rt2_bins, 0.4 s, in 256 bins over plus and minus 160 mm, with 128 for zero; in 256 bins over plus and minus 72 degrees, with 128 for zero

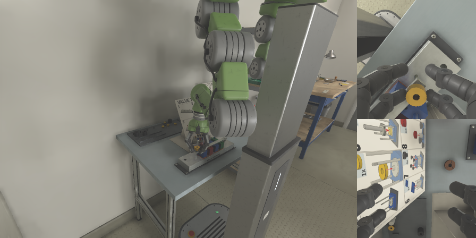R 481 -433 284, 0 0 -100, -100 0 0, 81, tips 18 -49 147, 18 49 147, -18 49 147, -18 -49 147. L 134 167 106, -5 5 -100, 78 63 0, 20, tips 19 18 146, 18 -18 147, -18 -19 147, -18 19 147. Base. Camera -329 688 551, 69 -60 -40, -64 -77 4

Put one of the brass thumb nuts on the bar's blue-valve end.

0 128 128 128 128 128 128 90 128 128 128 128 128 128 128 128 128 128 128 128 138 131 128 128 128 53 215 128 128 128 128 128 128 128 129 128 128 127 128 128 128 128
